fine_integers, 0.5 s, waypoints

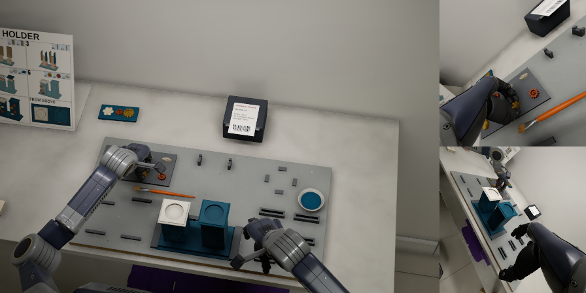R 409 -177 195, 0 0 -100, 87 50 0, 83, tips 15 -2 124, 24 95 126, 7 96 125, -10 40 66, -22 39 59. L 680 188 40, 0 0 -100, -100 1 0, 14, tips 15 -32 124, 24 -59 125, 7 -61 125, -10 -40 60, -21 -41 54. Base. Camera -311 -239 1621, 57 12 -81, 18 -98 -2
40881,-17695,19537,-15679,-27216,12,8254,1486,-201,12426,2365,9524,12564,659,9582,12540,-979,4032,6573,-2152,3877,5904,68008,18827,3981,22130,-22290,-26,1378,1492,-3168,12446,2393,-5947,12545,652,-6146,12535,-999,-4003,5980,-2133,-4084,5393,0,0,0

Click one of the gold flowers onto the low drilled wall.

40872,-17681,19542,-15677,-27215,13,8279,1453,-200,12429,2367,9594,12568,659,9618,12546,-988,4002,6473,-2129,3879,5906,68068,18870,3912,22140,-22290,-20,2182,1496,-2806,12440,2408,-6422,12567,654,-6622,12564,-899,-4003,6080,-2021,-4066,5470,26,-37,-1
